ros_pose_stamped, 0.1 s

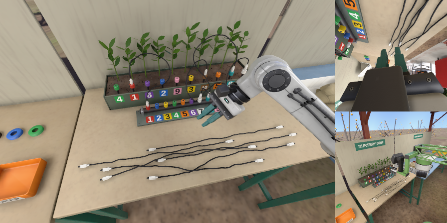R 777 -4 145, 4 58 -81, -91 -32 -27, 19. Base. Head -12 50. Camera 518 179 537, 63 -13 -77, -21 -98 0
pose: {position: {x: 0.7769, y: -0.0035, z: 0.1445}, orientation: {x: -0.798, y: 0.519, z: 0.150, w: 0.267}}
gripper: {position: 0.0191}
base: {forward: 0.0000, left: 0.0000, turn_left: 0.000}
head: {pan: -0.209, tilt: 0.872}

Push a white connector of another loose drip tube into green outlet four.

pose: {position: {x: 0.7741, y: 0.0340, z: 0.1255}, orientation: {x: -0.751, y: 0.560, z: 0.197, w: 0.290}}
base: {forward: 0.0001, left: 0.0001, turn_left: 0.000}
